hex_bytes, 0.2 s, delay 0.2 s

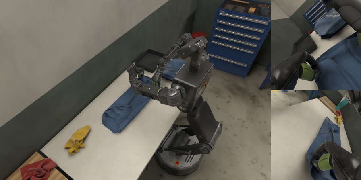R 140 1234 1214, 5 100 6, -62 8 -78, 0, tips 16 42 123, 22 57 125, 4 57 125, -12 52 122, -28 55 110. L -12 1234 1339, 4 100 5, -60 6 -80, 0, tips 16 -42 123, 21 -57 125, 4 -57 125, -12 -52 122, -28 -54 109. Base. Camera 1294, -4 73 69, 100 6 0

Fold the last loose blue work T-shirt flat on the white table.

80F85A7A08178027FFFFF8008008008008008008008008008008008008008008007FE855799818805801FFE800800800800800800800800800800800800800800800800800800
